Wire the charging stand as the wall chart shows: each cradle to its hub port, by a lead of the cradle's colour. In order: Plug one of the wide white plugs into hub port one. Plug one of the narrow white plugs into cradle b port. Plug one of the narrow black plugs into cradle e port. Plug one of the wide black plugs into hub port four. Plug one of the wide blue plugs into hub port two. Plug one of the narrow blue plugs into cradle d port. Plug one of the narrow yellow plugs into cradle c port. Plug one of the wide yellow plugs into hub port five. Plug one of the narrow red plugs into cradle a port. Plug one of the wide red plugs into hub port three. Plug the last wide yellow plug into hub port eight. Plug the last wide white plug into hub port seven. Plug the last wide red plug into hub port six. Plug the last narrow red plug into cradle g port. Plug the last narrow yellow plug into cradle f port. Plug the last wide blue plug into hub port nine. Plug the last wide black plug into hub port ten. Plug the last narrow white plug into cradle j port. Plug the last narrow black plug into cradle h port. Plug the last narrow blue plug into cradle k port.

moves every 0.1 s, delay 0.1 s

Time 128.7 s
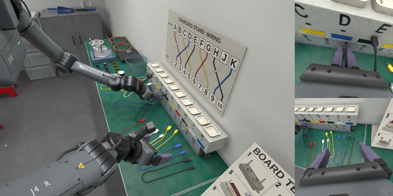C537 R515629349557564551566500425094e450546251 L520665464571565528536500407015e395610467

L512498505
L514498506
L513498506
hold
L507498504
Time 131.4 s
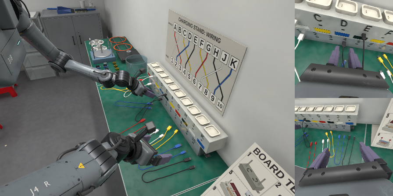C537 R515629349557564551566500425094e450546251 L509653460572564527536499407030e386611472

L471475489
L471476491500501500500e484496514
L470482500500505500500e471497515
L470489509500511500500e458497516
L472494516501515500500e452494515
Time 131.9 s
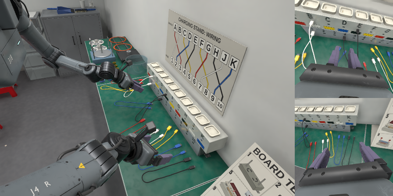C537 R515629349557564551566500425094e450546251 L493641456573564523531499405030e374609480

L475499519501516500500
L481505515500516500500
L486508511499515500500
L492506505499509500500
hold
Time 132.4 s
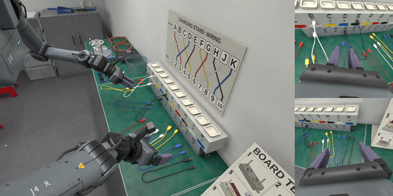C537 R515629349557564551566500425094e450546251 L482642464577564503503500400030e354603489

hold
L501500500
L503500501500500500495
L514502499500502500500
L527505497500504501500e526509492
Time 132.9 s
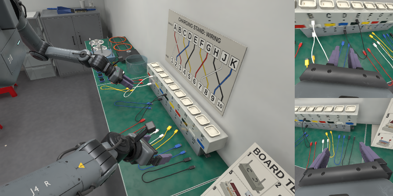C537 R515629349557564551566500425094e450546251 L483643464577564501502500400030e354603490

L537506497500504500500
L538508496500504500500
L531515498501504500500
L523522501500503500500
L513528501500503500500
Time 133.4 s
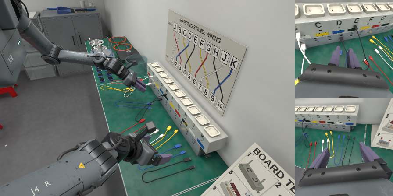C537 R515629349557564551566500425094e450546251 L501649463576564496494500400025e371606486

L508530502
L506531503500501500500e508504491
L507530503500502500500e509504490
L506529502
L505526502500501500500
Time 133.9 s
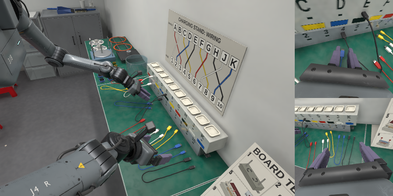C537 R515629349557564551566500425094e450546251 L506666464576564492490500400025e377608481

L502520500
L500513498
L499507498
hold
hold
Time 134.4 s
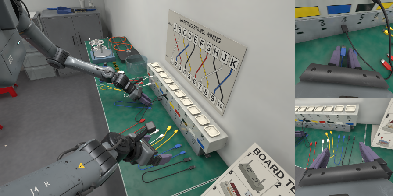C537 R515629349557564551566500425094e450546251 L507674464576564492490500401025e380609479

L500500500500500500475
hold
L500500500
hold
hold
hold
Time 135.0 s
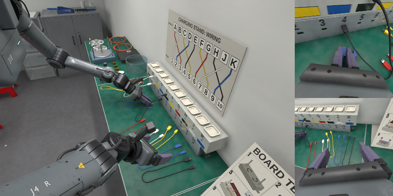C537 R515629349557564551566500425094e450546251 L507674464576564492490500401015e380609479

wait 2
L492491502
L485482505500498500500
L487483515500493500500
L495488523500487500500
L502491527500484500500
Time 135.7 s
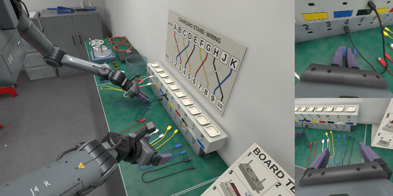C537 R514629349557564551566500425094e450546251 L502668467576564496495500400015e374608482

L504493528501483500500e500504493
L503495529501483500500e502504491
L503495528500483500500e505503493
L506496525500485500500e509502494
L508498521500489500500
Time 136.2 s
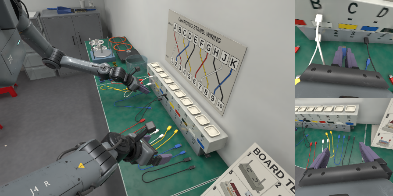C537 R515629349557564551566500425094e450546251 L503664483574565520526500403015e374610479

L511501514500494500500
L512504508
L508503503
hold
L499500500
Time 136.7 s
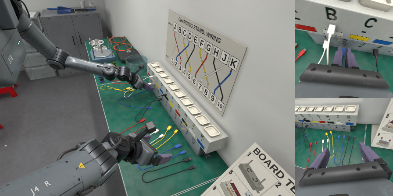C537 R515629349557564551566500425094e450546251 L508665490571564528536500407015e381610477

hold
hold
L501500501500499500500
L502500502
L504499502
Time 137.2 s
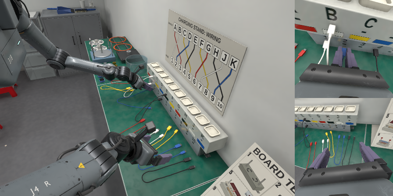C537 R515629349557564551566500425094e450546251 L508665490571565528537500407015e381610477

L505499503
L508500503
L510500504
L512499505
L514499505
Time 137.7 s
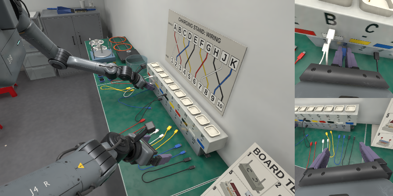C537 R514629349557564551566500425094e450546251 L511665491571565528537500407015e384609477

L512499505
hold
L506498503
L501498501
L499498500
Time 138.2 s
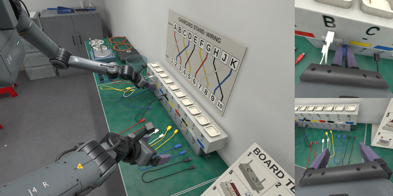C537 R514630349557564551566500425094e450546251 L512665492570566528537500407015e385608477

L498498499
L497498499
hold
hold
L497498499501500500515
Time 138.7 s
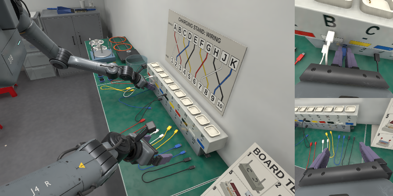C537 R515629349557564551566500425094e450546251 L512665492571565528537500407015e384609477

hold
hold
L497499499
hold
hold
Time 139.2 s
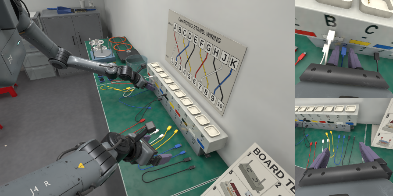C537 R515629349557564551566500425094e450546251 L511664492571565529537501407030e384609478

hold
hold
L489491496e487503500
L479481492
L472477490
L471474490
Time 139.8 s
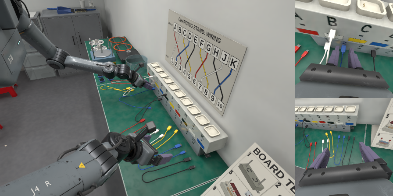C537 R515629349557564551566500425094e450546251 L506660489571565529537501407030e378609478

L471473489
L470473488e471498507
L470473487
L472475485500502500500
L479482474500507500500
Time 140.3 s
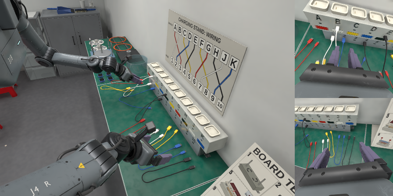C537 R515629349557564551566500425094e450546251 L490645483571565529537501407030e362608483

L486491462500512500500
L491497455499516500500e490500497
L494500456499517500500e493501496
L496505463500517500500e497500500
L497508474500516500500e499499503
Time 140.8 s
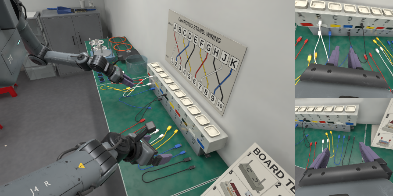C537 R515629349557564551566500425094e450546251 L482640462576565511514500401030e354607484

L498505487500510500500
L499502496
hold
hold
L514504498499502500491
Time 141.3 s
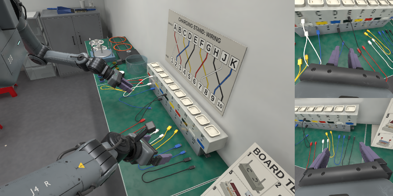C537 R515629349557564551566500425094e450546251 L481642455576565500499501400030e354606485

L526510495499504500500
L527518494500504500500
L519525497500503500500
L512529501
L508530502500502500500e507504491
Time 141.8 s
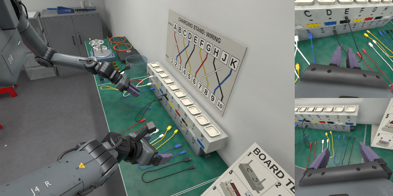C537 R515629349557564551566500425094e450546251 L492650453576565495494500400021e364609482

L507530502
L506531502
L506529503500501499500
L506525503
L506519500
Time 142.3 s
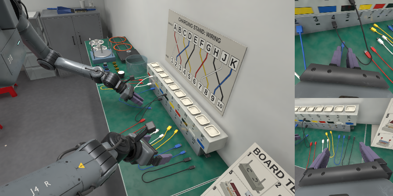C537 R515629349557564551566500425094e450546251 L496667455576564493491500400021e368611478

L508512499
L513505499
L517501499
L518500498
L514502497
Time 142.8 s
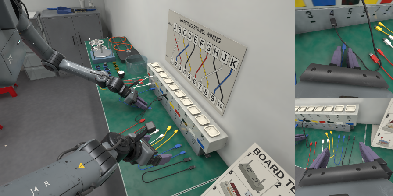C537 R515629349557564551566500425094e450546251 L502673455577564493491500400021e375611475

L508502499
hold
hold
hold
L501500500500500500479
hold
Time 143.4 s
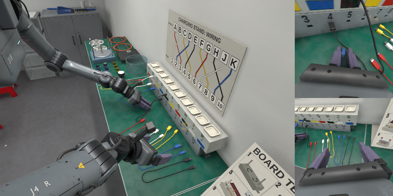C537 R515629349557564551566500425094e450546251 L506674454576564493491500400021e379611474

hold
L500500500
hold
hold
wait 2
L490499501e489502501
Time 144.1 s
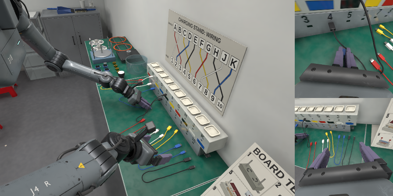C537 R515629349557564551566500425094e450546251 L506673454576564493491500400011e379611474

L480497502e479502505
L475495503e476500508
L477490504
L481480502
L485470501500499500500
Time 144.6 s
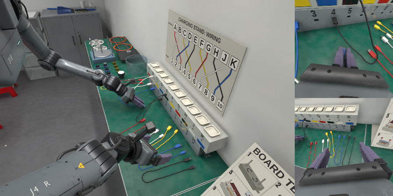C537 R515629349557564551566500425094e450546251 L495670455576564493491500400011e369611477

L491460501500497499500
L498452502500496498500e492496507
L504451503500495498500e499498503
L511455504500493497500e506500500
L524470509500489495500e517504493
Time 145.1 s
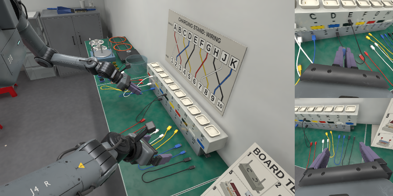C537 R515629349557564551566500425094e450546251 L493646456579562499498500400011e363609482

L535488513501485494500e526507486
L540497515501484493500e533506482
L538501515501484492500e535504481
L529509513501484493500
L519517509502486494500e526501486
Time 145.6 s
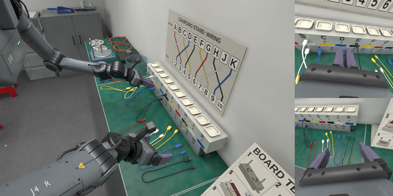C537 R515629349557564551566500425094e450546251 L512641464583552522526499403011e377611475

L513517505502491496500e521497495
L511512505e515496499
L507506504
hold
hold
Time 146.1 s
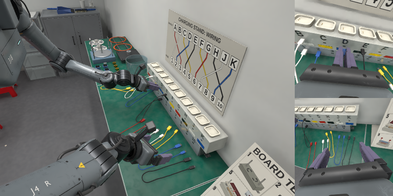C537 R515629349557564551566500425094e450546251 L518647467582548532536500407011e387611471

hold
L502500501
L503500502
L504499502
L505500501
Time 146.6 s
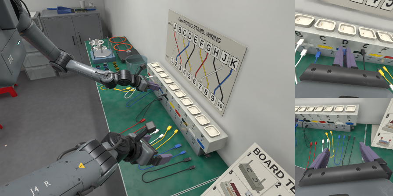C537 R515629349557564551566500425094e450546251 L519647467582548532536500407011e388610471

L506500502
L508500503
L511499504
L513496505
L511496505
